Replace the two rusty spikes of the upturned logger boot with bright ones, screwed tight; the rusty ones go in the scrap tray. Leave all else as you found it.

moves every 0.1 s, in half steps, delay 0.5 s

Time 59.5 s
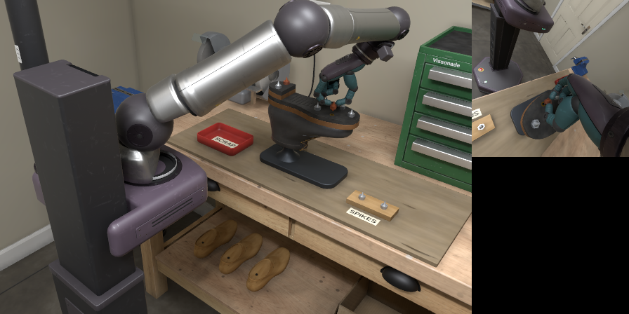C531 R561621521500600500400500508004t518533606i518558608m506545563r490543556l478542551e529556460

hold
R486476509502504499500
R468454523503508495500
R439434549509516488500
R413430570514522483500
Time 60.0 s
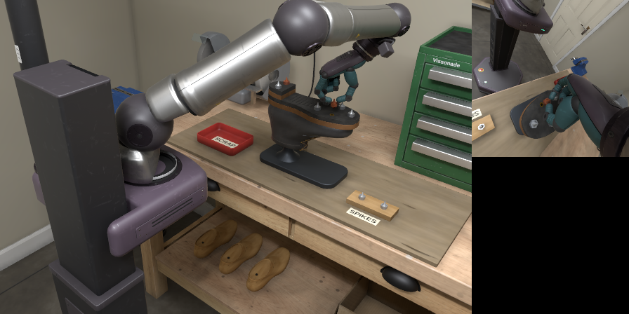C531 R561619521500600500400500508004t518533607i518558609m506545562r490543556l478542551e529556461

R390436589519528482500
R378448598521530480500
R370462605523532481500t500507496i502492495
R367474608525532481500t500508495i502491495
R367488608527532482500t500509495i502491494
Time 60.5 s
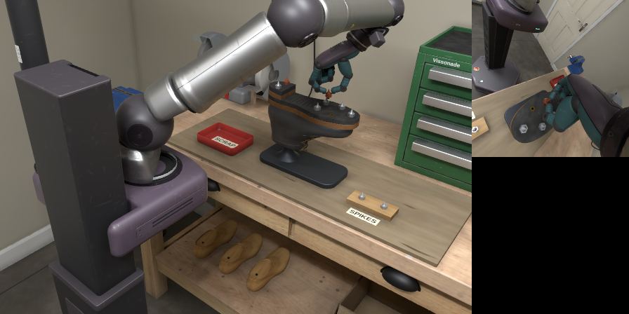C531 R553610529506600505402505517004t518533607i518558609m506545562r490543556l478542551e523548459

R370504607529532482500
R372530603533532481500
R380558597535534482500
R394592582537534482500
R412620567539534483500
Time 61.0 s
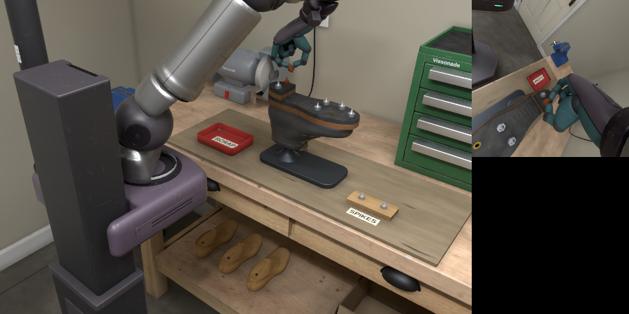C531 R529604550522596517409514538003t517533607i519558609m506545562r490543556l478542551e507533457

R433642550539532485500
R446654536538530487500
R457662527536528488500
R462666520536524488500
R468662515531520489500
